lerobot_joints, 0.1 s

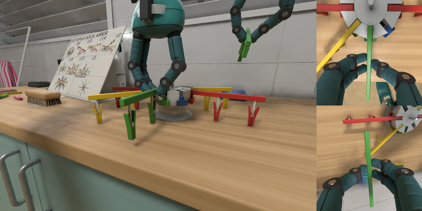R joints 112 75 -61 114 90 -91 2, 522 -190 1073, 40 4 -91, 39 89 21, 3, tips 0 -10 145, 12 10 147, -12 10 146. L joints 115 40 -71 96 98 -96 145, 459 4 969, 0 3 -100, -46 -89 -2, 3, tips 0 10 145, 12 -10 146, -12 -10 147. Torso joints 421. Base. Head 0 14. Camera 195 0 1002, 97 0 -25, 0 -100 0
{"right_j1.pos": 112.4, "right_j2.pos": 74.9, "right_j3.pos": -61.1, "right_j4.pos": 113.7, "right_j5.pos": 89.7, "right_j6.pos": -90.8, "right_j7.pos": 1.7, "right_grip.pos": 2, "right_thumb_x.pos": 0.0, "right_thumb_y.pos": -10.3, "right_thumb_z.pos": 145.0, "right_index_x.pos": 11.5, "right_index_y.pos": 9.7, "right_index_z.pos": 146.6, "right_middle_x.pos": -11.5, "right_middle_y.pos": 10.0, "right_middle_z.pos": 146.4, "left_j1.pos": 114.6, "left_j2.pos": 39.8, "left_j3.pos": -70.9, "left_j4.pos": 96.2, "left_j5.pos": 98.4, "left_j6.pos": -95.6, "left_j7.pos": 144.6, "left_grip.pos": 3, "left_thumb_x.pos": 0.0, "left_thumb_y.pos": 10.2, "left_thumb_z.pos": 145.2, "left_index_x.pos": 11.5, "left_index_y.pos": -10.5, "left_index_z.pos": 146.2, "left_middle_x.pos": -11.5, "left_middle_y.pos": -9.6, "left_middle_z.pos": 146.7, "t1.pos": 420.6, "forward.pos": 0.0, "left.pos": 0.0, "turn_left.pos": 0.0, "pan.pos": 0.0, "tilt.pos": 14.3}

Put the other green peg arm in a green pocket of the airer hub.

{"right_j1.pos": 112.4, "right_j2.pos": 74.9, "right_j3.pos": -61.0, "right_j4.pos": 113.7, "right_j5.pos": 89.7, "right_j6.pos": -90.8, "right_j7.pos": 1.7, "right_grip.pos": 0, "right_thumb_x.pos": 0.0, "right_thumb_y.pos": -0.1, "right_thumb_z.pos": 140.3, "right_index_x.pos": 11.5, "right_index_y.pos": 1.2, "right_index_z.pos": 143.5, "right_middle_x.pos": -11.5, "right_middle_y.pos": 2.5, "right_middle_z.pos": 143.3, "left_j1.pos": 113.7, "left_j2.pos": 39.5, "left_j3.pos": -71.4, "left_j4.pos": 96.7, "left_j5.pos": 97.4, "left_j6.pos": -94.8, "left_j7.pos": 145.0, "left_grip.pos": 0, "left_thumb_x.pos": 0.0, "left_thumb_y.pos": 0.1, "left_thumb_z.pos": 140.9, "left_index_x.pos": 11.5, "left_index_y.pos": -3.3, "left_index_z.pos": 143.6, "left_middle_x.pos": -11.5, "left_middle_y.pos": 0.3, "left_middle_z.pos": 142.7, "t1.pos": 420.6, "forward.pos": -0.1, "left.pos": -0.2, "turn_left.pos": 0.0, "pan.pos": 0.0, "tilt.pos": 14.3}
